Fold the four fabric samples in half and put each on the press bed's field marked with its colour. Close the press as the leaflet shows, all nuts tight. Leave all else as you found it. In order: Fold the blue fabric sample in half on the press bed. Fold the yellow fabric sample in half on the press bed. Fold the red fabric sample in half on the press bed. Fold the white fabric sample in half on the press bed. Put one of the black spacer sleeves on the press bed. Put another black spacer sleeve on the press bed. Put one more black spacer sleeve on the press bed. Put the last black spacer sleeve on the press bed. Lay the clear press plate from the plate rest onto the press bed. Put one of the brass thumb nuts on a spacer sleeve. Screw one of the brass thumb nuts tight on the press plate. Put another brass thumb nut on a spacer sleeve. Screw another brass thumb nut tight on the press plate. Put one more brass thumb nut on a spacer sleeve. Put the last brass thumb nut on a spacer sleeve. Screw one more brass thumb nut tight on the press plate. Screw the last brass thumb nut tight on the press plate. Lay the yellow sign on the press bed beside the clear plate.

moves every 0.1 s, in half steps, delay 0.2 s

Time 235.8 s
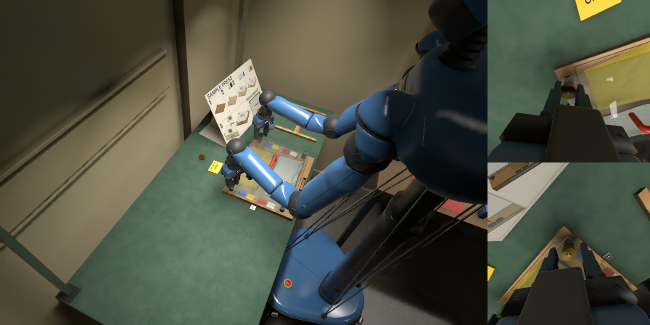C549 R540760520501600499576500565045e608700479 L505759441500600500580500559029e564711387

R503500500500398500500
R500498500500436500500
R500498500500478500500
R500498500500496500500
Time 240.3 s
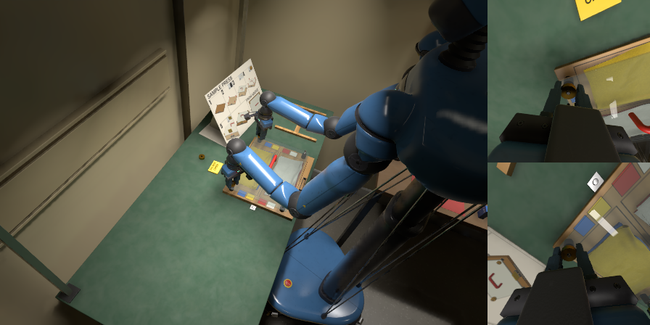C549 R540760520499600500530500404029e609701479 L505759441500600500580500559029e564711387

R500498500500532500500
hold
hold
R500498500500500500516
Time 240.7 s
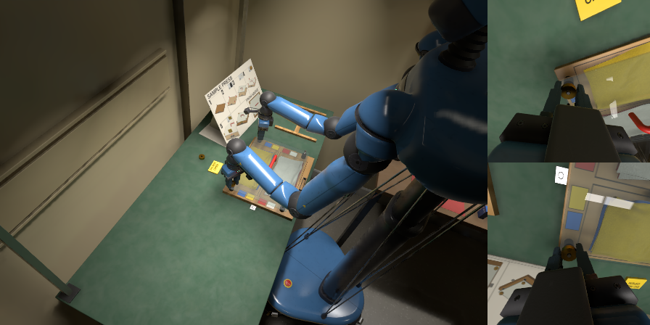C549 R540760520499600500493500400029e609701479 L505759441500600500580500559029e564711387

hold
hold
hold
R502500499
hold
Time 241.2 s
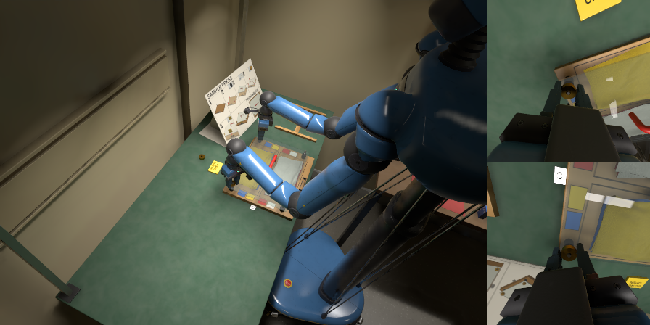C549 R540760520499600500493500400045e609701479 L505759441500600500580500559029e564711387

hold
hold
R502498499500480500500
R502498499500436500500
R502500499500406500500
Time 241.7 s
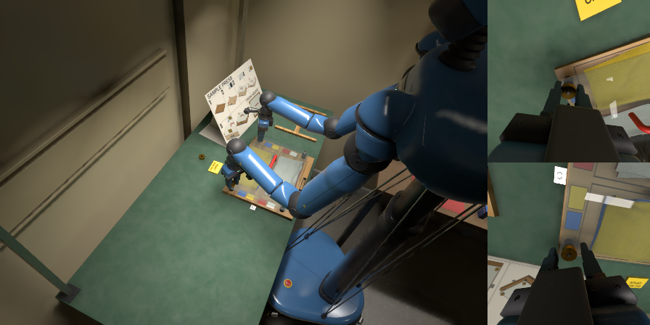C549 R540760520499600500495500400045e609701479 L505759441500600500580500559029e564711387

R500500500500396500500
R500498500500394500500
R502498499500394500500
R502498499500394500500
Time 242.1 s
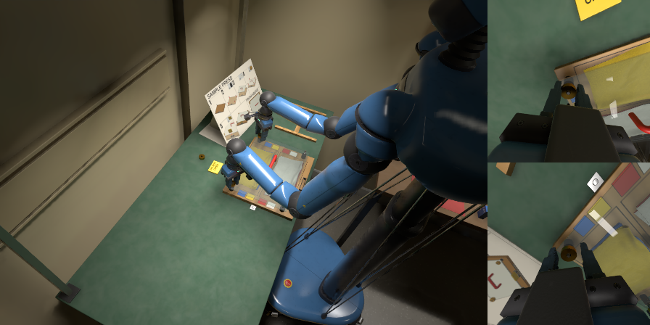C549 R540760520499600499561500421045e609700479 L505759441500600500580500559029e564711387

R502498499500394500500
R500498500500394500500
R500500500500394500500
R503500500500394500500
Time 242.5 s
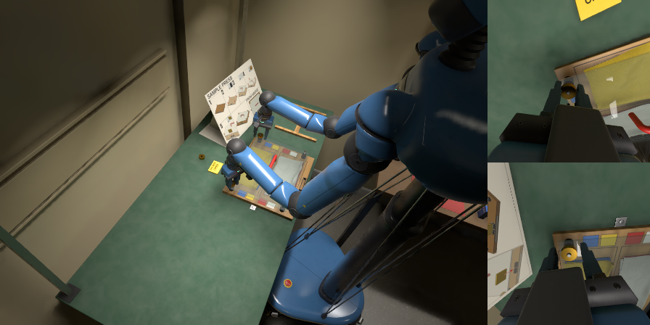C549 R540760520500600499600500500045e609700479 L505759441500600500580500559029e564711387

R503500500500394500500
R502498499500394500500
R502498499500394500500
R502498499500394500500
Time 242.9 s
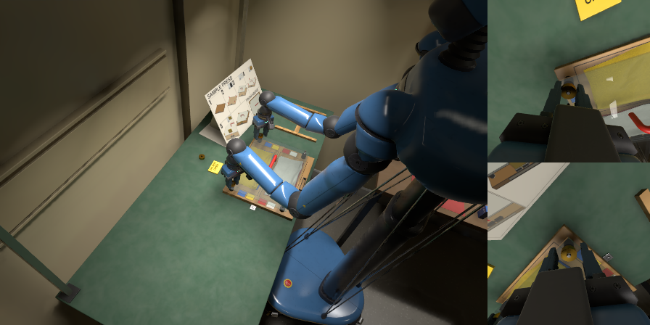C549 R540760520500600499575500566045e608700479 L505759441500600500580500559029e564711387

R502500499500400500500
R502500499500438500500
hold
hold
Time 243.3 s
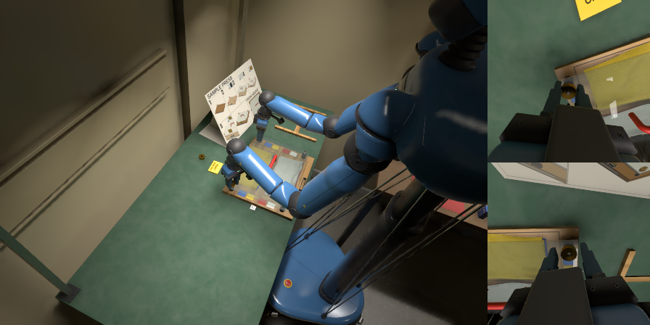C549 R540760520501600500510500599045e608700479 L505759441500600500580500559029e564711387

hold
hold
R500498500500500500493
hold
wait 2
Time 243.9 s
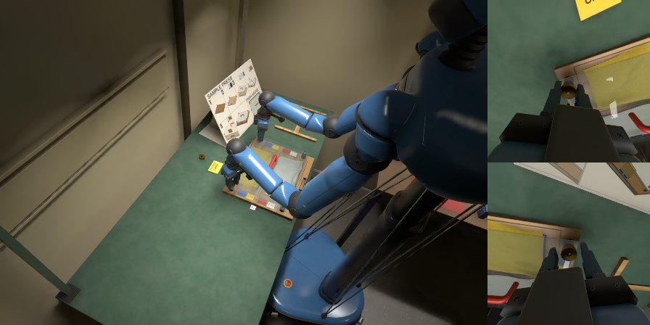C549 R540760520501600500507500600045e608700479 L505759441500600500580500559029e564711387

R502498499500500500493
hold
R502500499500500500493
hold
